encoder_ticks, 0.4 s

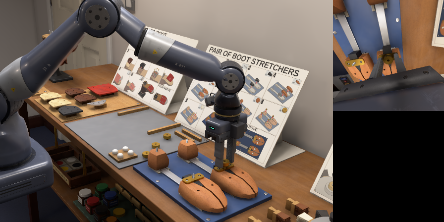R joints 44 57 53 -1 70 -138, 488 -420 66, 0 -2 -100, 100 6 0, 33. Torso joints 456. Base. Camera -248 -1079 577, 59 72 -36, 78 -63 2
2551,2695,2646,2041,2842,481,33,456,0,0,2048

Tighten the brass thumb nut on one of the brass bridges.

2552,2694,2649,2043,2839,354,33,456,0,0,2048
